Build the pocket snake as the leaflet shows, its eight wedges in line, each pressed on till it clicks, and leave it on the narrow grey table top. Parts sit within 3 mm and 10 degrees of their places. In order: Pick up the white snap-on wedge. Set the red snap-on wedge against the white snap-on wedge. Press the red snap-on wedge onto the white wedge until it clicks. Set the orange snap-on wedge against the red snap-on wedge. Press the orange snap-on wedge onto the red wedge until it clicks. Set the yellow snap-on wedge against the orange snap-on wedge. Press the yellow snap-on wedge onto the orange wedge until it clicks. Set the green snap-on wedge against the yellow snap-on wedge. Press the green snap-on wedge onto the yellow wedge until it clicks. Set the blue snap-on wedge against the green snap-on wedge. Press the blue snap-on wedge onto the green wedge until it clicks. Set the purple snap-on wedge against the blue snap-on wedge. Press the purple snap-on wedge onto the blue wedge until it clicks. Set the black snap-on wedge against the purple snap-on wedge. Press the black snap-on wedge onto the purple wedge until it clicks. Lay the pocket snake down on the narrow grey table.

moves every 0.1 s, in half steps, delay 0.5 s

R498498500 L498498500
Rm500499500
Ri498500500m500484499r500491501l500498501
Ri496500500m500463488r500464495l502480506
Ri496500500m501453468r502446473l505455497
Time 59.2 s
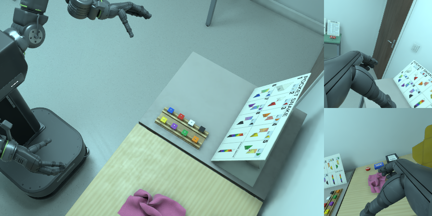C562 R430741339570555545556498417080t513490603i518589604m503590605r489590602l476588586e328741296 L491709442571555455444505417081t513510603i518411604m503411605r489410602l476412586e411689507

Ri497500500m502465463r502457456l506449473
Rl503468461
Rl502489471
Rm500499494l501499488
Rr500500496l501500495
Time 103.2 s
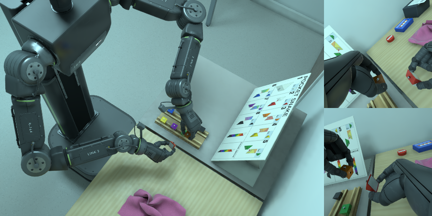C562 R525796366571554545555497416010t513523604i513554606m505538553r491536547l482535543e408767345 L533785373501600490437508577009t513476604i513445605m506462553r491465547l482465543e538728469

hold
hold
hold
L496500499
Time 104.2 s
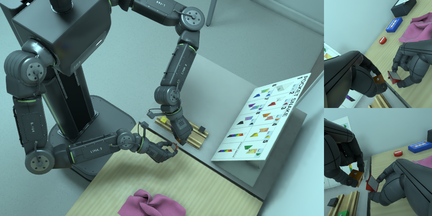C562 R526796366572554543553497415010t513523604i513554606m505538553r491536547l482535543e409768346 L529786370504600493440508579009t513476604i513445605m506462553r491464547l482465543e536729463

L493502497
L493502497
L495502497
hold
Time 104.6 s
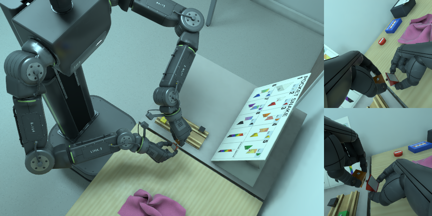C562 R525796366572554543553497415010t513523604i513554606m505538553r491536547l482535543e409768346 L529787369503600492440508579009t513476604i513445605m506462553r491464547l482465543e535730462

L498500500
hold
hold
hold
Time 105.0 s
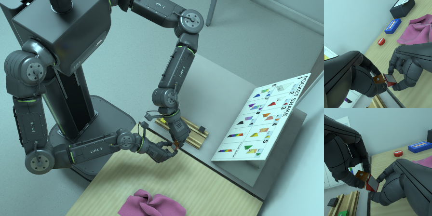C562 R525796366572554543553497415010t513523604i513554606m505538553r491536547l482535543e409768346 L528787368504600492440508579009t513476604i513445605m506462553r491464547l482465543e535730461

Lt501489497i502511497
L498498502498500502500t500496499i500504499
Lt500501500i500499500
Lt500501500i500499500
Lt500502500i500498500
Lt500502500i500498500
Lt500505500i500495500m500500501r500501501l500501501
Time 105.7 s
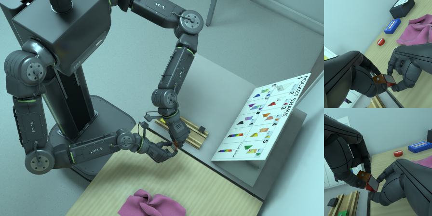C562 R525796366572554543553497415010t513523604i513554606m505538553r491536547l482535543e409768346 L528788368504600492440508579010t513476604i513445605m506462553r491464547l482465543e535730461

Lt500505500m500501505r500502503l500500502
L498490502m500502506r500501505l500502504
L498480502m500501506r500501503l500501503
L497468505500502500500t500501500i500499500m499500505r500500502
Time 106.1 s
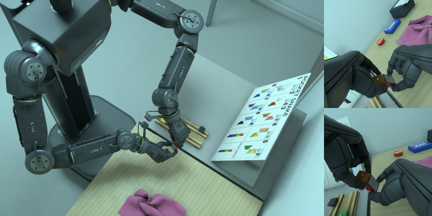C562 R525796366572554543553497415010t513523604i513554606m505538553r491536547l482535543e409768346 L527787368502600492440508579013t512478604i512443605m506462553r491464547l482465543e535730462

L497462505500506500500r500500502l501501502
L497464503503520497500l501501503
L496470501505538497500m500500501r500500502e510464510
L496482499509564494500r500500502e513452512
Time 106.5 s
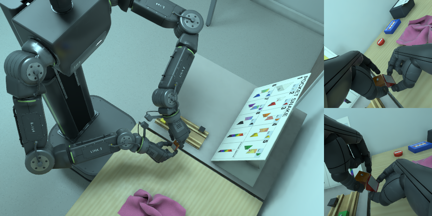C562 R526796366572554543553497415010t513523604i513554606m505538553r491536547l482535543e409768346 L527786368502600491440508579019t512483604i512438605m506464558r491466551l482466547e535730462

L494492499511588494500
L494500499513602493500r500500502
L493500497513608493500r500500501
L495498497512610491500
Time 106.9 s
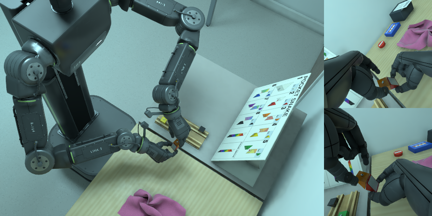C562 R525796366572554543553497415010t513523604i513554606m505538553r491536547l482535543e409768346 L527781368503600493448508585020t512483604i512437605m505464562r492466553l482467549e537726463

L495498495510610492500
L495496497511608494500
L494498499509600494500
L494498501507580496500
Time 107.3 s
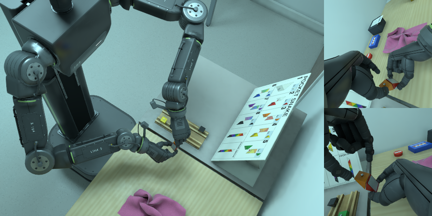C562 R526796366572555543553497415010t513523604i513554606m505538553r491536547l482535543e409768346 L526780368505600499502501600020t512483604i512437605m505464562r492466555l482467550e538717463

L496500501505556497500
L497498503503532497500
L498498502
L498498502
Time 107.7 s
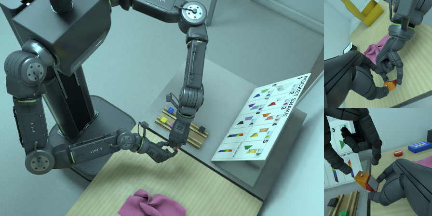C562 R526796366572555543553497415010t513523604i513554606m505538553r491536547l482535543e409768346 L526780367510599501561493579020t512483604i512437605m505464562r492466555l482467550e535721457

hold
hold
hold
hold
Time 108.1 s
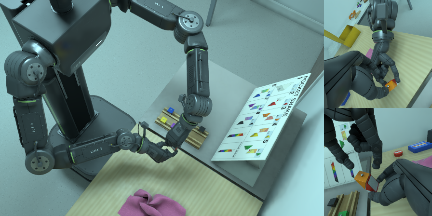C562 R525796366572554543553497415010t513523604i513554606m505538553r491536547l482535543e409768346 L525780367512599501579490560020t512483604i512437605m505464562r492466555l482467550e533723452

L501500504
hold
hold
L498498502
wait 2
Lt500501500i500499500m500500501
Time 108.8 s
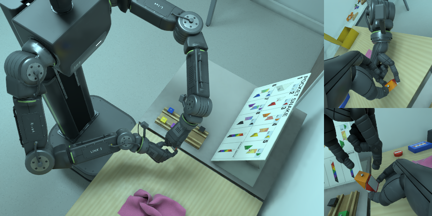C562 R525796366572554543553497415010t513523604i513554606m505538553r491536547l482535543e409768346 L526780367512599501579490560020t512483604i512437605m505464562r492466555l482467550e533723452

Lt500507501i501492501m500499508
Lt500516501i503484501m499488529
Lt501521500i506479500m499469540
Lt501520498i505482498m500451533
Li505490498m501462515
Lm501477502
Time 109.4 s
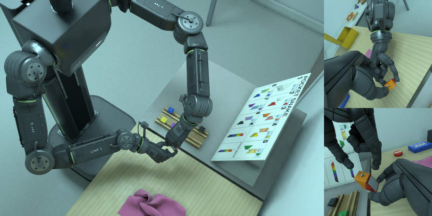C562 R525796366572554543553497415010t513523604i513554606m505538553r491536547l482535543e409768346 L526780367512599501579490560026t512487605i513432606m505464567r492466555l482467550e533723452

Lm501490499
Lt500501500i500499500
Lt500501500
hold
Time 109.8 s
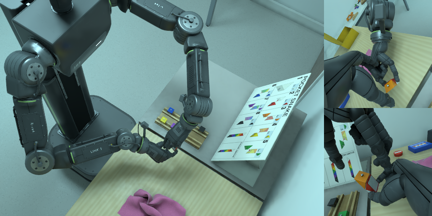C562 R525796366572554543553497415010t513523604i513554606m505538553r491536547l482535543e409768346 L526780367512599501579490560079t513508604i519412605m505421606r492466555l482467550e533723452

Lt500493501i500503501m500502500
L500502502t500488501i500508501m500508500
L501504504t500488501i500512501m500512500
L503508505500500502500t500488500m500512500
L505512505499498504500t500488500i500504498m500512500
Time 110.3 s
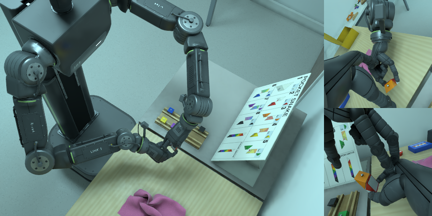C562 R525796366572554543553497415010t513523604i513554606m505538553r491536547l482535543e409768346 L526780367512599501579490560081t513511603i520412605m505411605r492466555l482467550e533723452

L508514507t500494500i500505499m500511500
L507516505499498504500t500495500i500509499m500505500e496510499
L505520505i500504500m500504500e495508497
L503522503i500504500
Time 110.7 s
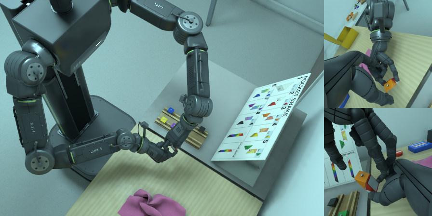C562 R525796366572554543553497415010t513523604i513554606m505538553r491536547l482535543e409768346 L526781368512599501579490560061t513497605i520424607m505422605r492466555l482467550e533723452

L500524502t500494499i500502500m500504499
L500520500t500499500m500501500
L498520500t500494499i500503499m500503499
L498516500t500502500i501500500m500499500
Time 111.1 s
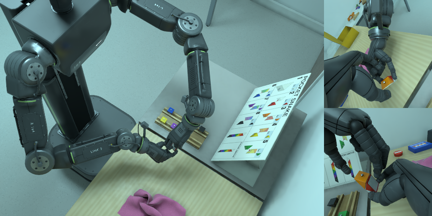C562 R526796366572554543553497415010t513523604i513554606m505538553r491536547l482535543e409768346 L528784368509600501579492561045t513489605i520432605m505432605r492466555l482467550e533725452

L496512501
L496508501t500499501i500502501m500502501
L496504501500500502500t500496500i500509500m500507500
L498500502i500505500m500505500
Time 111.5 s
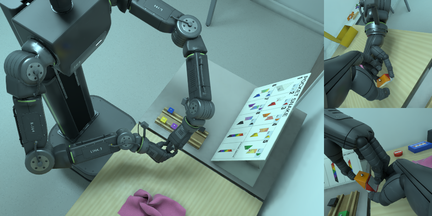C562 R525796366572554543553497415010t513523604i513554606m505538553r491536547l482535543e409768346 L528788368509600501579493561039t513486604i520434605m505434605r492466555l482467550e532727451

Lt500495500i500506500m500505500
Li500504500m500505500
Lt500497500m500504500
Lt500496500i500505500m500505500
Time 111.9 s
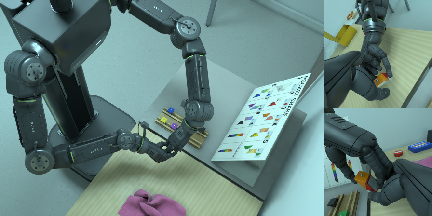C562 R525796366572554543553497415010t513523604i513554606m505538553r491536547l482535543e409768346 L527790368509600501579493561035t513485605i520437606m505437605r492466555l482467550e531728451

Lt499496500i500506500m500505500
Lt499496500i500506500m500505500
Lt499500500i500502500m500501500
Lt501492498i499504498m500503498r500500499
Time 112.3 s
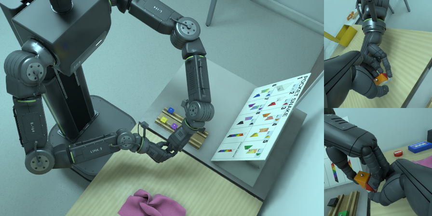C562 R525796366572554543553497415010t513523604i513554606m505538553r491536547l482535543e409768346 L527790368508600501579493561024t513480604i520444605m505444605r492466555l482467550e531728451

Lt502482494i498509496m499508496r500500498l500500498
Lt504472488i497515494m499513493r500500497l501500498
Lt503473488i497516494m499514493l501500498
Lt503475489i498517494m500515493r500500498l501500498
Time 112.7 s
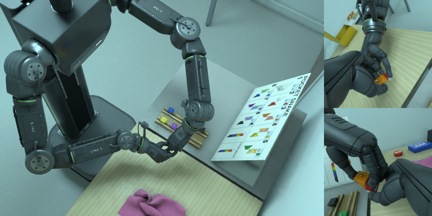C562 R526796366572554543553497415010t513523604i513554606m505538553r491536547l482535543e409768346 L527790368508600501579493561019t512478605i521447606m505447606r492466555l482467550e531728451

Lt503476490r500500498l500500498
L500500502500500498500r500500498l500500498
Lm498515493r500500498l500500498
Lr500500498
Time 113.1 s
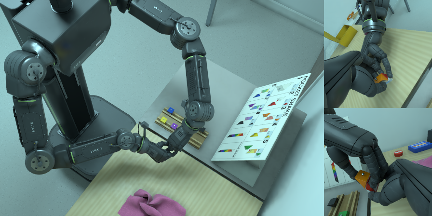C562 R526796366572554543553497415010t513523604i513554606m505538553r491536547l482535543e409768346 L527790368508600501579493561013t513472603i519447605m505447605r492466553l483467548e531728451

Lt504475489r500500498l500499498
Lr500499498
hold
Ll500499499
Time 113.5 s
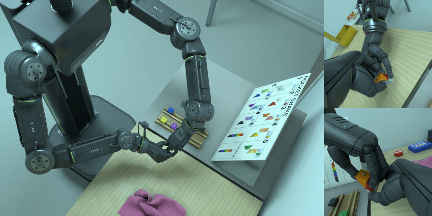C562 R526796366572554543553497415010t514523604i513554606m505538553r491536547l482535543e409768346 L527790367508600500579493561012t513473603i522449605m506447605r492466550l482467545e531728451

Lr500499499
hold
Rt499514496i502486495 Lt504475489l500499500
Li495516493r499499499
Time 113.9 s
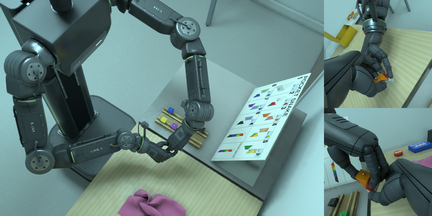C562 R526796366572554543553497415010t514523604i513554606m505538553r491536547l482535543e409768346 L527790368508600500579493561012t513473603i522449605m506448605r492466548l482466544e531728451

hold
hold
L501498504
Lt503481492i499512495m499511495
L501498504500500500500t501493498i500504499m500504499
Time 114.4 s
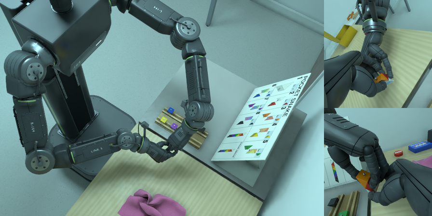C562 R526796366572554543553497415010t513523604i513554605m505538553r491536547l482535543e409768346 L527790367508600500579493561012t513473603i521449605m506448605r492465547l482465543e531728451

Lt500501500i500499500m500499500
Lt500501500
L500498502502500500500t500502500i499499500m500499500
Lt500502500i500499500m500498500
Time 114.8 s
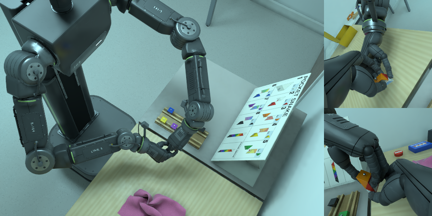C562 R526796366572554543553497415010t513523604i513554605m505538553r491536547l482535543e410768346 L527790368508600500579493561012t513473603i519448605m505448605r491464547l482465543e531728451

Lt500505500i500494500m500495500r500501501l500500501
L499490504t500510500i501490499m500490499l500500502
L499478504t500508501m500492500r500501505l500501503
L497460505498500498500i501496500l501502505
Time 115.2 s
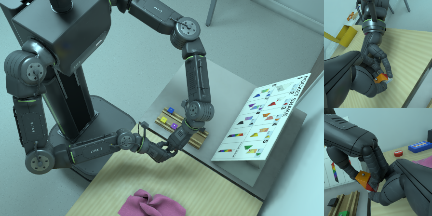C562 R526796366572554543553497415010t512523604i513554605m505538553r491536547l482535543e409768346 L527790368508600501579493561017t513475604i519446606m505446605r491464547l482465543e531728451

L495450503
L494452501r501501503l500501502
L494464501r501501503l500500501
L494480501l500500501
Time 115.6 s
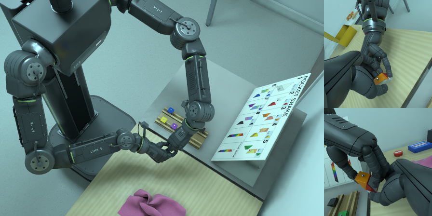C562 R525796366572554543553497415010t512523604i513554605m505538553r491536547l482535543e409768346 L528789368508600501579493561034t513484604i519437605m505437605r491465549l481465545e531728451

L496490501r500500502l501500502
hold
hold
hold
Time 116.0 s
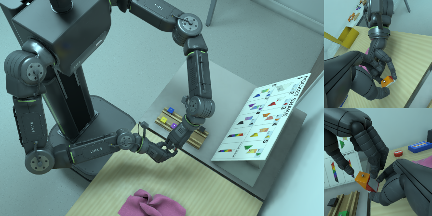C562 R525796366572554543553497415010t512523604i513554605m505538553r491536547l482535543e409768346 L527781368509600500579493561036t513485605i520436605m505436605r492466554l482467548e533724452

Rt502514496 Li500499500m500501500
Lt500506501i499492501m499508497
Lt500515501i496484501m499521483
Lt500521499i494479499m500526466
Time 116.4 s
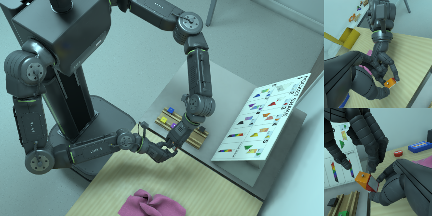C562 R525796366572554543553497415010t512523604i513554605m505538553r491536547l482535543e409768346 L527780368509600500579493561036t513485605i520436605m505436605r492466556l482467550e533724452

Lt500519498i495484498m501518467
Li496490497m501505479
Lm500501492
Lm500501495
Lm500500496
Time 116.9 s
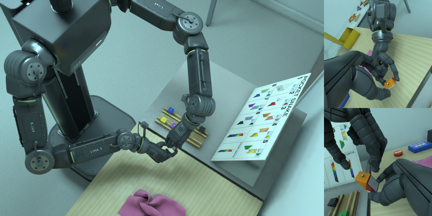C562 R525796366572554543553497415010t512523604i513554605m505538553r491536547l482535543e409768346 L527780368509600500579493561044t513495606i518424607m504452594r492466556l482467550e533724452

hold
hold
hold
hold
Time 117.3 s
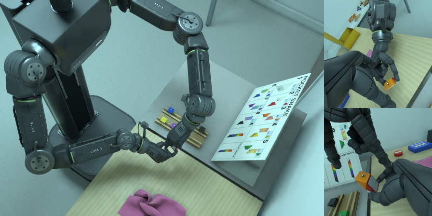C562 R525796366572554543553497415010t512523604i513554605m505538553r491536547l482535543e409768346 L527780368509600500579493561059t513510603i513413605m505463566r492466556l482467550e533724452

hold
L496500509498494502500t500493501i500503501e505496511
L496498519499486504500t500488501i500509501e511494524
L494498536498470509500t500485501i500512501e522494553
L491498553498456511500t500488500i500510499
L488500568498438517500t500488500i500509499
L486500577496426521500t500488500i500510500
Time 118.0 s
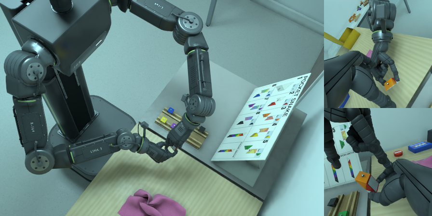C562 R525796366572554543553497415010t512523604i513554605m505538553r491536547l482535543e409768346 L527780368508600500579493561057t513509604i513414605m505463563r492466556l482467550e533723452

L485498581495418524500t500495500i500505500e521476616
Rt503514496 L483498583495414524500t500498500i500505500e513474616
L481500584495414526500t500498500i500504500e505478607
L481504582494414528500t500501500i500501500e494506604
